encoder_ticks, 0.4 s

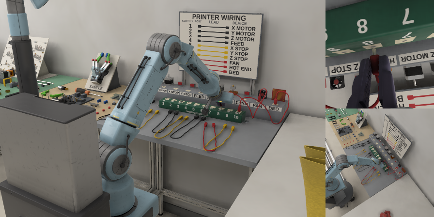R joints 14 34 2 96 54 11 -69, 717 -113 919, 72 0 -69, 0 100 0, 11. Torso joints 400. Base. Camera -644 -628 1419, 80 49 -34, 52 -86 -1
2202,2430,2069,3140,2668,2174,1263,11,400,0,0,2048

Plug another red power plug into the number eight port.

2225,2441,2102,3143,2682,2149,1248,0,400,0,0,2048
